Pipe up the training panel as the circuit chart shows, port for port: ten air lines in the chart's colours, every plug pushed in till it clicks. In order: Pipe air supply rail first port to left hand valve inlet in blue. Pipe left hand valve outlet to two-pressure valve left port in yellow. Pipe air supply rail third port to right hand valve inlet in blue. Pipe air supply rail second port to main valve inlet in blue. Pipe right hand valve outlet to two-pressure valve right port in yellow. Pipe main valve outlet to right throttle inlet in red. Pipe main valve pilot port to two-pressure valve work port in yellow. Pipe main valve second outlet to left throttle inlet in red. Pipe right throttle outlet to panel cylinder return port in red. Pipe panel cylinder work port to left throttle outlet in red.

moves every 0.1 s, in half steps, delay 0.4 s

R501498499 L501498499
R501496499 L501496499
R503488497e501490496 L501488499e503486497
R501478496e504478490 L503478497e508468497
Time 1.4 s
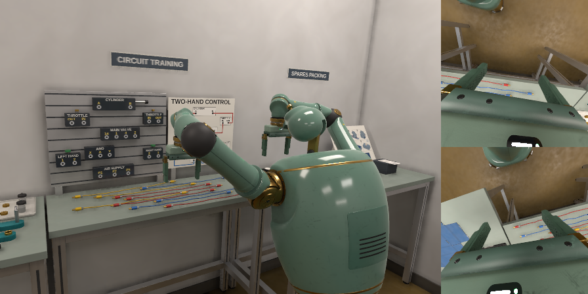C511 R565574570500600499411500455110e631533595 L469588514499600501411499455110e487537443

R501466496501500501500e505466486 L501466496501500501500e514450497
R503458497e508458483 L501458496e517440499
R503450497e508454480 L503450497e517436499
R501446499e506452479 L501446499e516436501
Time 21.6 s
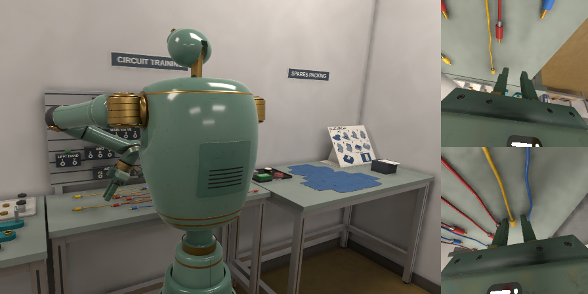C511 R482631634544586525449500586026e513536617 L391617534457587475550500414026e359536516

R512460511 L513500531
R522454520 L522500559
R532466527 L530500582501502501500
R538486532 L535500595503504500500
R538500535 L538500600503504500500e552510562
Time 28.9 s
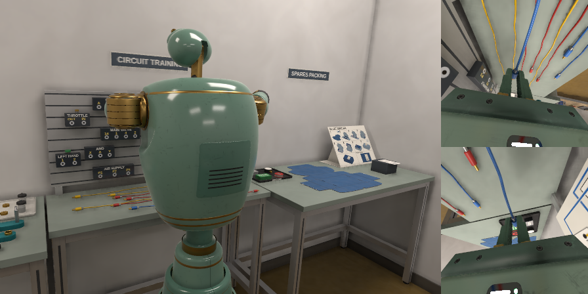C511 R514603647543586525450500586012e550516618 L423604595451586489537510408012e401529554

B500531500
B500541500
B500543500
B500537500
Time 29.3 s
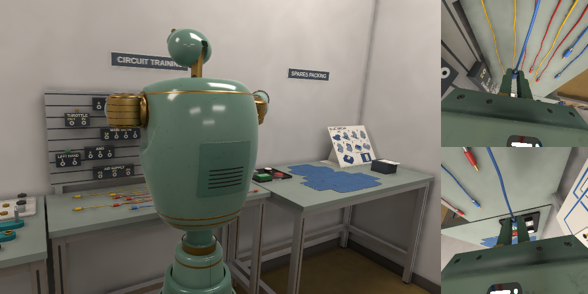C511 R514603647543587525450500586012e549516618 L423604595450586489537510408012e401529554

B500523500
hold
hold
hold
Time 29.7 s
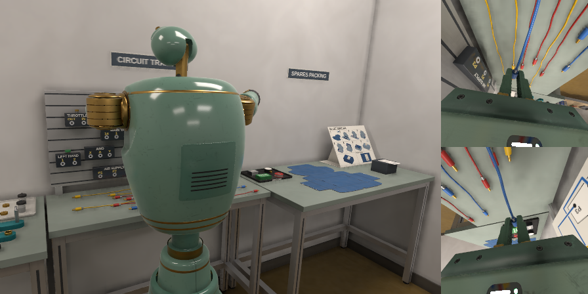C511 R500603639544586525450500586012e536516610 L409604587451586490537510408012e388529546

hold
hold
hold
hold
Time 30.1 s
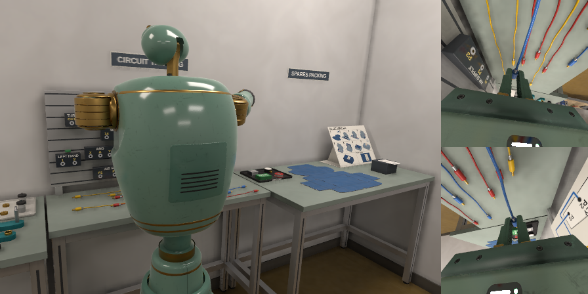C511 R496603637543586525450500586012e531516607 L404604584451586489537510408012e383529543

hold
hold
R487500493500496500500 L494498497500504500500
R471502487501490501500 L488498495500510500500
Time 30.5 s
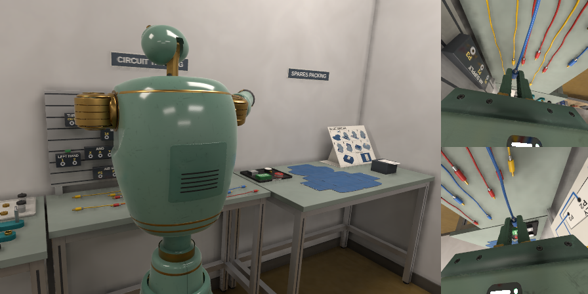C511 R496603636543586525450500586012e531516607 L404604584451586489537510408012e383529543

R444502475500480503500 L478498491499520501500
R421504465502472504500 L468496487497528500500
R403506457502466504500 L460494485497532500500
R396508453502462504500 L455496483497534500500
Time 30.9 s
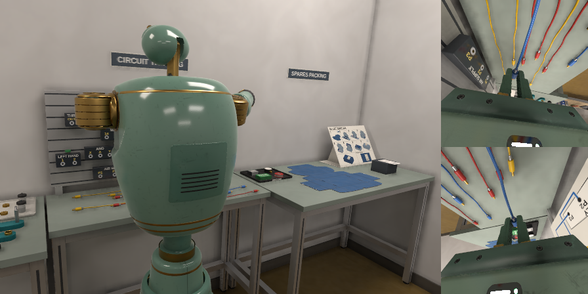C511 R495603636543587526449500586012e530516607 L404604584450586490536510407012e383529543

R393506453500460506500 L455496483496536502500
R393506453502462507500 L454494482496536502500
R393506453502462507500 L454492482497536503500
R392506452503462506500 L451492482499536501500
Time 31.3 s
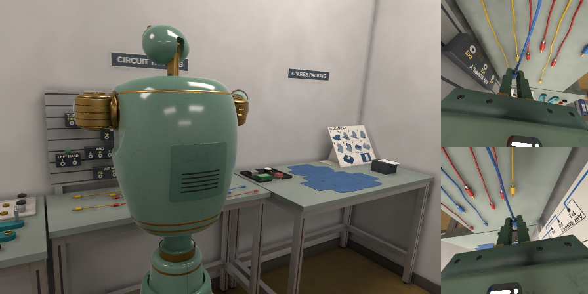C511 R480605629536587534434498575012e521516609 L398603582449586498518509402012e375526540

R393506450502462504500 L451494482497536500500
R392504452500462506500 L450494481496536502500e447486454
R392504452500462506500 L448492479496536502500
R396506450502462507500 L447490478497534500500
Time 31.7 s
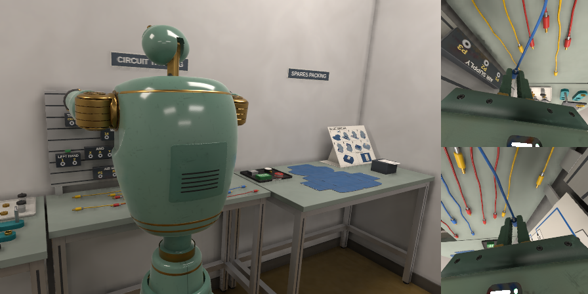C511 R458606620521588543416494554012e505518609 L388602578449585510491507401012e365522534

R395506446502462507500 L448490477497534500500
R395504446502462504500e438520473 L447490475499534501500
R396506445502462504500 L445490474499532501500
R396506442502460507500 L445490471497532500500
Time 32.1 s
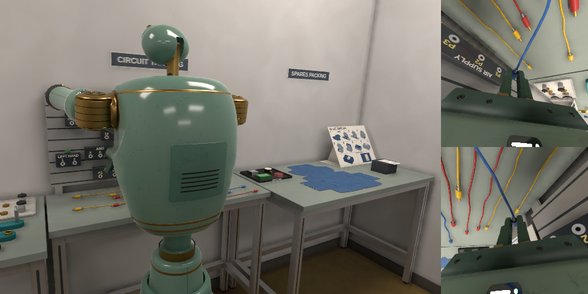C511 R435607610506588547405491529012e489520605 L377601574452585522465504406012e354518525

R399506439502462507500 L445488468496532502500
R400506437502462507500 L445488465497530503500
R401508436502462504500 L443486464499530501500e465500402
R403510434502462504500 L442486465497528500500e466514392
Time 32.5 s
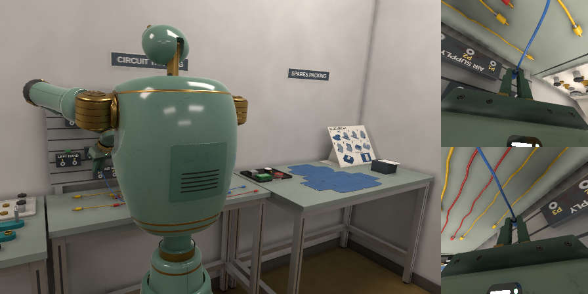C511 R413609598490587548401487502012e475524599 L366599570459585532443503418012e343514511

R401512442502464507500 L438488473497528500500e476526399
R403512454502466507500 L436490484499526501500e485522416
R420508483502474504500 L442494501499520501500
R439510507500482503500 L454500517500512500500
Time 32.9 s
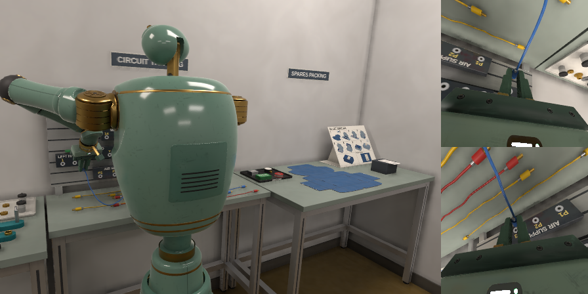C511 R392611585474586543405484475012e462528590 L354596563466585539426501433012e335512492

R465504517 L473500521500506500500
R486502512 L489500512
R499498507501500501500
hold
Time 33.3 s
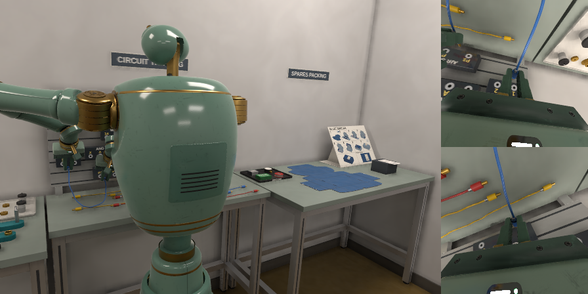C511 R372613575462585537414481453012e453534580 L341595559473586543415499448012e332516475

hold
hold
R501500501
hold
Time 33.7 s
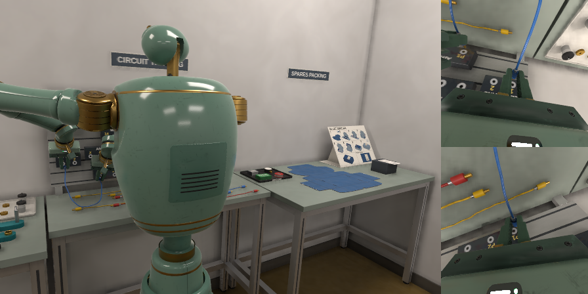C511 R367614577459584535416480450012e452536578 L337595562474586544413499450012e332516476

R501500501
hold
hold
hold
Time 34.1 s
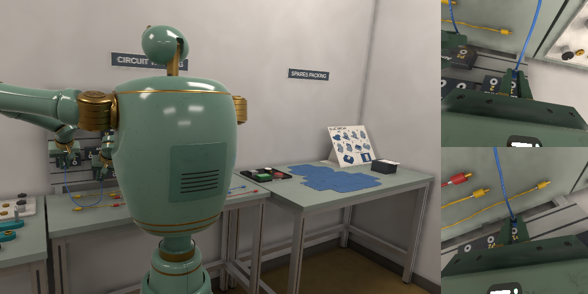C511 R368614578459584535416480450012e452536578 L337595562474586544413499450012e332516476

R505498507 L493496507
R506498517 L485494516
R504498522 L482494522
R500500524 L482496522
R495500520 L485496519
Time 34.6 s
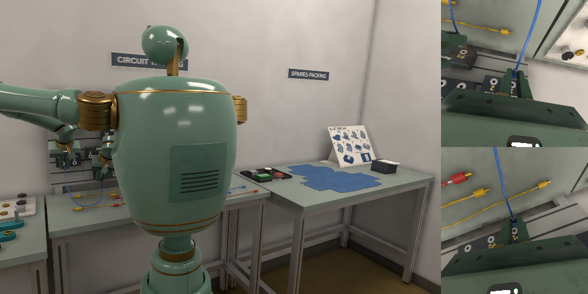C511 R368614578459584535416480450012e452537578 L337595562474586544413499450012e332516476

R494498516 L491496516
R493498510 L496498510
L495500509
hold
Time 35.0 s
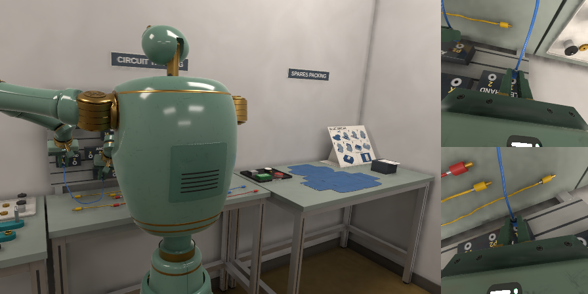C511 R368614582459584535416480450012e454537580 L334594566474586544413499450012e332516479

hold
hold
hold
R495498512 L495500512501500501500
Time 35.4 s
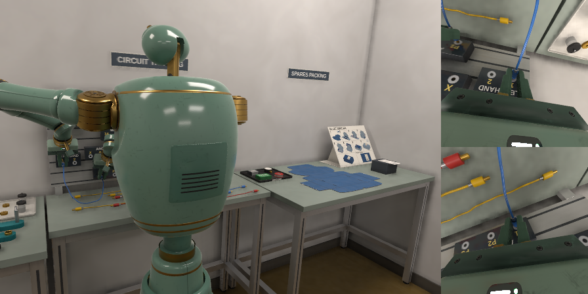C511 R367614584459584535416480450012e453537579 L333594568474586544413499450012e332516480

R491498519 L489500520
R488500525501500501500 L487500523503500503500
R486500527504500501500 L484500526
R487500526 L487500523
hold
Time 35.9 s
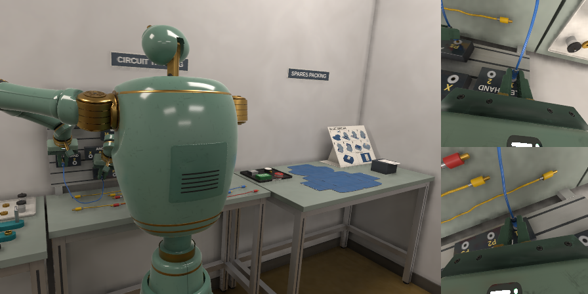C511 R367614584459584535416480450012e453537579 L333594568474586544413499450012e332516481

hold
hold
hold
R496500510 L495500509
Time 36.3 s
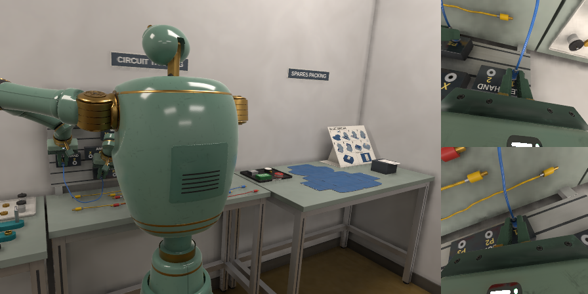C511 R366614585460585535416481450012e453538578 L332594569474587543414499450012e333516483

R501500501504502504500 L500500500
R503500500 L501500499
R503500503501500501514 L501500499503502500514
R503500503
hold
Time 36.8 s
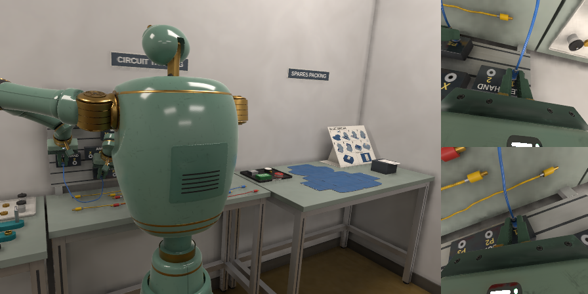C511 R366614585460585535416481450012e453538578 L332594569474586543414499450012e332516482

hold
R503498497 L501498499
R507490493 L507490493500498500500
R518482489 L512480484500496500500
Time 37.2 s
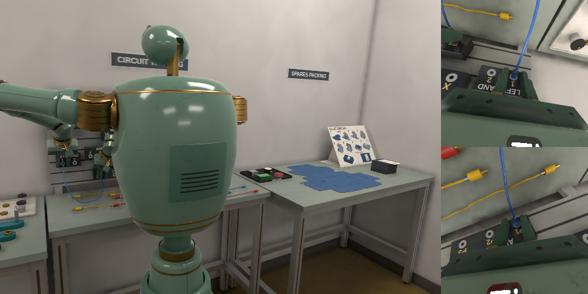C511 R366614586459584536416480450026e453537579 L332594570474585545413500451026e332516481

R541470491500502500500 L518464478500486500500
R559460498501504499500 L520452475500476500500
R567462513500506497500 L521452484500468500500
R569468526499506499500e549466548 L515458492499464501500
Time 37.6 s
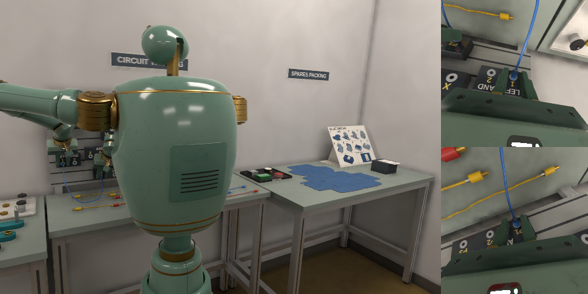C511 R367614585459584536416480450026e454537580 L332593569474585545413500450026e332516480

R566476534499506499500e553474546 L510464501499462501500
R564480537500506497500 L509468505500462500500
R562484539500506497500 L511476500500462500500
R561486537500508497500 L514482491500462500500
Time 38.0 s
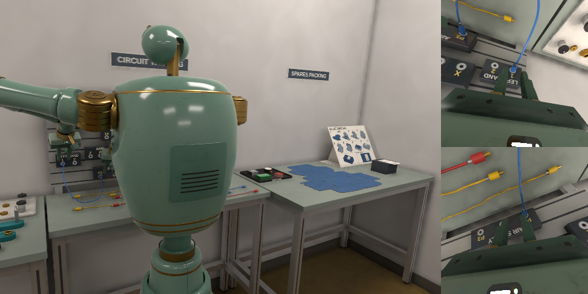C511 R377606585460583538415481451026e460528588 L336585564468585541422500437026e332512478

R562492539500508497500 L519492485500462500500
R562498536500510497500 L525500476500462500500
R564504534500510497500 L530510468500462500500
R565510533500512497500 L537520458500462500500
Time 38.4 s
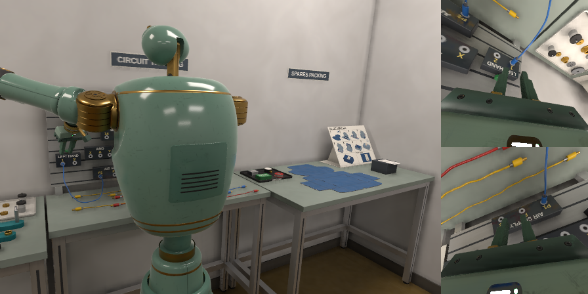C511 R391602592462584539413481455026e471522597 L338578564458586530442500419026e334507485

R565516533500514497500 L543532447499462499500
R568522533501514496500 L549540439499462499500
R568526533500516494500 L550550432499462499500
R566528534500518494500 L551556430500464500500
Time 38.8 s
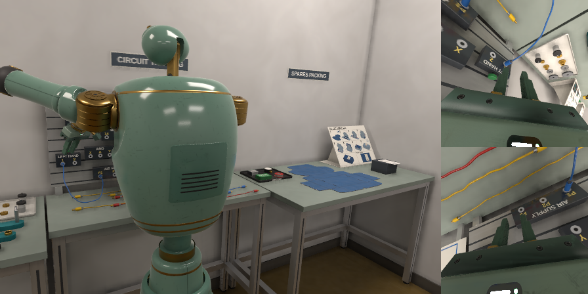C511 R405602601466585541409483462026e483519603 L344579559451586516470501405026e337506493

R565528536500522494500 L553562431500462500500
R565528538500524494500 L550562437500462500500
R564528540501526493500 L547566443500462497500
R562528541501528493500 L546568447500462497500
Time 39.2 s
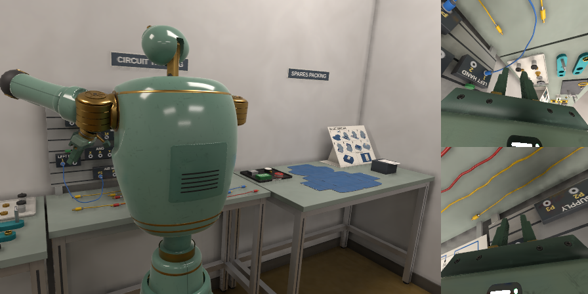C511 R419607608474586545405486472026e492520606 L354588546449586502498500400026e337511498

R561528543501530493500 L543570453499462499500
R558526543501530493500 L538568459500466500500
R550520538501528493500 L531558466501472499500
R538514527500522494500 L525544476501478499500
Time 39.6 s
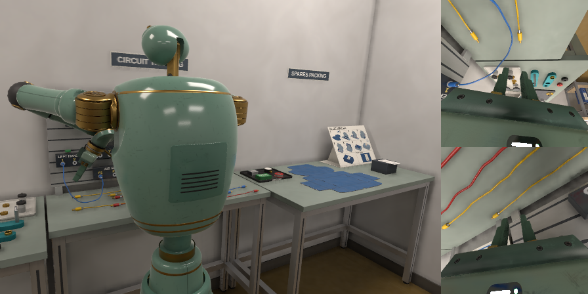C511 R431612615484586548402489486026e496522607 L363600534450586490522501402026e338519503

R522508515500512497500 L514526488501486499500
L505510494
R501500501500502500500 L501502499
hold
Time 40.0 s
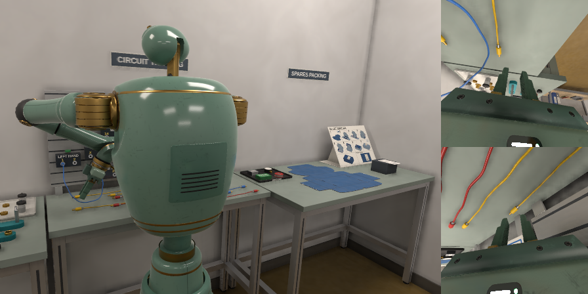C511 R444618625500587550401495510026e500526608 L372615525456587477547500412026e341534507

hold
hold
hold
hold
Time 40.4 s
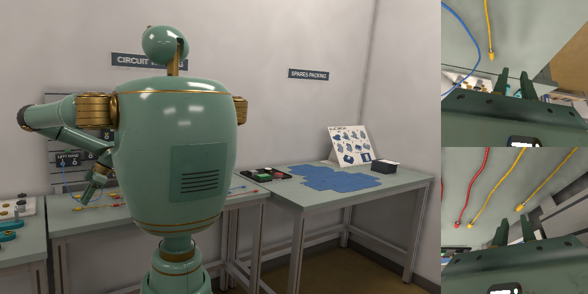C511 R446619626503587550401496513026e500526608 L373618524457587475551501414026e341536507

R500498497
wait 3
R497506503500498500529
R495518509500496500500
R492532517500494500500
R491542522500492500500
R491542519500492500500
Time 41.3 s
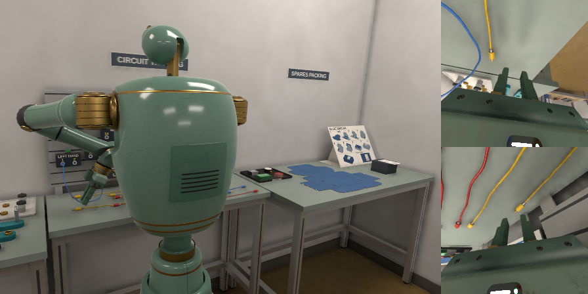C511 R446619626503587550401496513026e500526608 L373618524457587475550501414026e341536507

R492536512
R495526506
R497518503
hold
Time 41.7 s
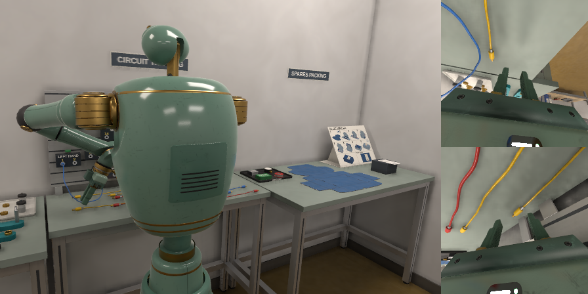C511 R444625629501587550401496510055e499531608 L373618524457587475550501414026e341536507

hold
R501502501500500500460
R501502501500500500460
R500502500501498501460
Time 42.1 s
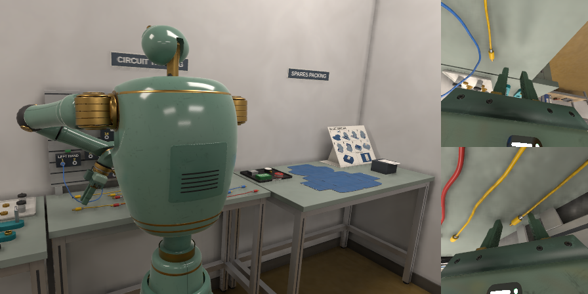C511 R443631631500587550400496508055e497535607 L373618524457587475550501414026e341536507

R499502499501498501476
R500500500
hold
hold
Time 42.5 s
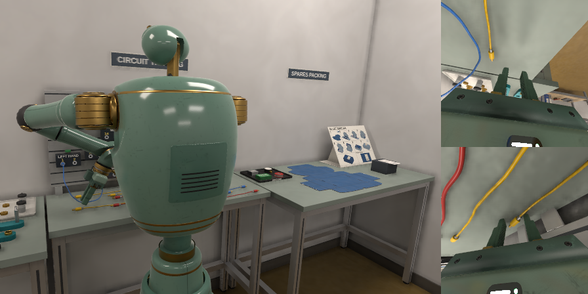C511 R443632631501587550400497508024e497535607 L373618524457587475550501414026e341536507

hold
R510494501
R524486503500502500500
R548472509500506500500
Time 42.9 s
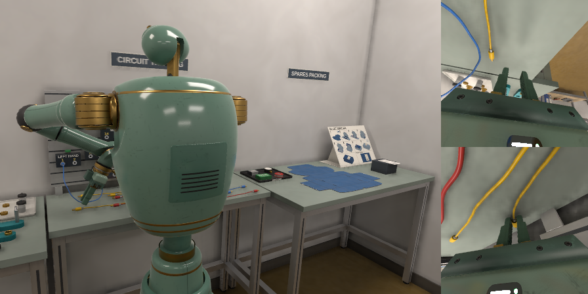C511 R443632631500586550400496507012e497536607 L373618524457587475550501414026e341536507

R568464511500510500500 L503498500
R583468514499520499500 L509496508
R588478514499530499500 L519494523
R587488515499536499500 L532494548
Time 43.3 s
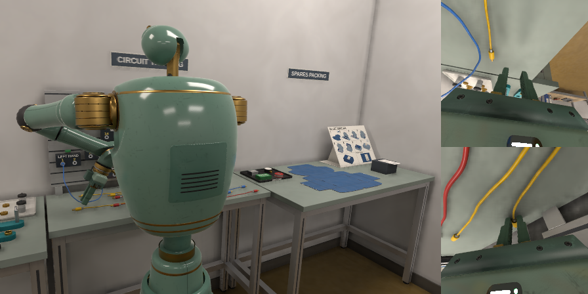C511 R445630632500586550400496507012e499534607 L373618524457587475550501414026e341536507

R585492514499538499500 L545492569
R584492512499540499500 L554490586
R584490512500540497500 L557490594500502500500
R583490511500538497500 L555494600500506500500
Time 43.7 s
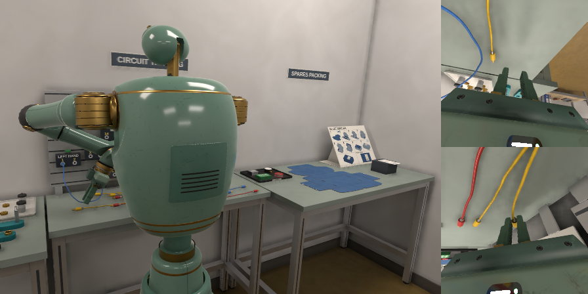C511 R461624634507587549402496521012e511528609 L375617526457587475550501414026e343536509

R581492510499538499500 L551498601503508500500
R581492510499538499500 L545500604504512501500e570504554
R581490510500538497500 L540504607504518501500e573508548
R581490510500538497500 L536508612506524500500e575508542
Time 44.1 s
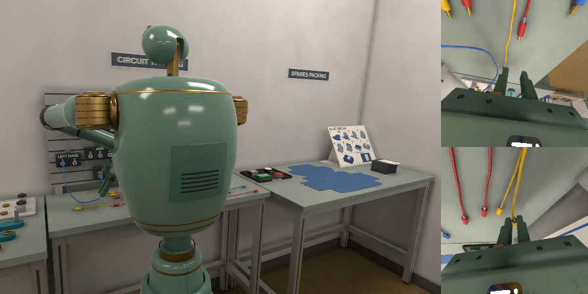C511 R478622637521587545412497547012e521527609 L385616543457587475550500414026e353536523

R577492508499536499500 L533510612507528501500e575508537
R563494506500528500500 L528510614509532502500e578512531
R545494504500520500500e527504492 L526512611509534502500
R524496503500512500500e515504495 L519510594507530501500
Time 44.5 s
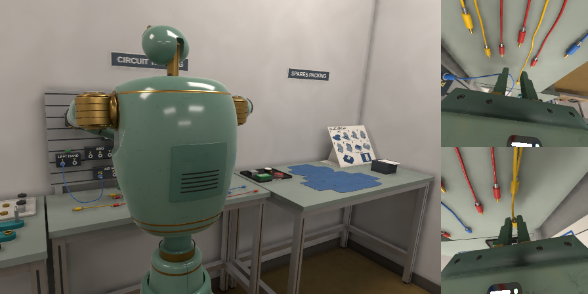C511 R495621640534587536428499570012e530525608 L395616565454587480543501410026e369537536

R510498501499506499500e504504498 L514510570507524501500
L504506542504516501500
R500498497501500499500 L499502518
L497500506503504500500
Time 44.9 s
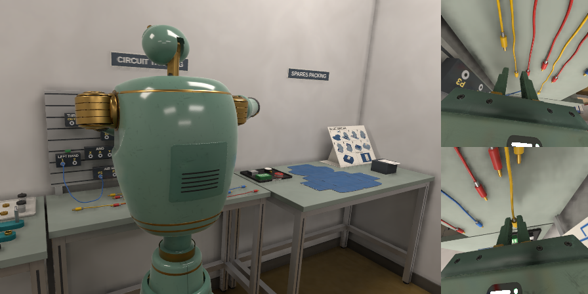C511 R509619642541587528444499583012e538525605 L401618589451587493523505403026e386540543

L499500501
hold
hold
hold
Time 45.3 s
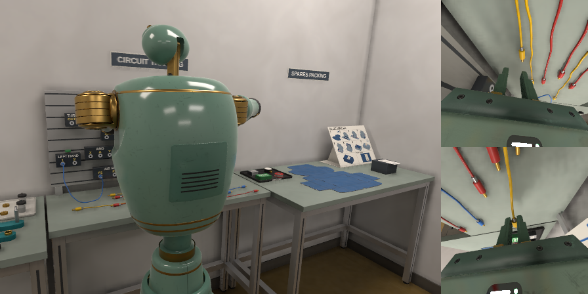C511 R510619642542587527447500585012e538526605 L403619599450586500512507401026e394542544

Le497512497
Le494520495
L501504499500496500500
L504508498501492501500e511520497
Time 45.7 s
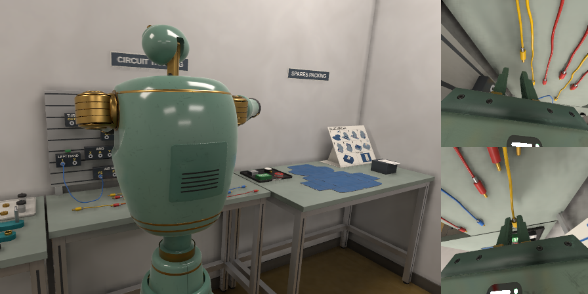C511 R510619642542586527447500585012e538526605 L403620599450587502511508401026e394542544

L511518497501486501500e524524498
L515528495503478500500e540530498
L513536495503478500500
L510536498503484500500
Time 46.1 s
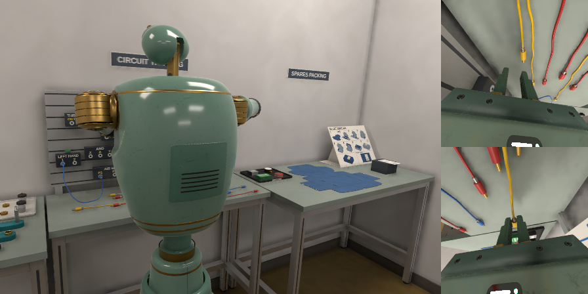C511 R510619642542586527447500585012e538526605 L403620599450586501513508401026e393545544

L506530505501490501500
L503516514
L508506512
L514504505503502500500e520516494
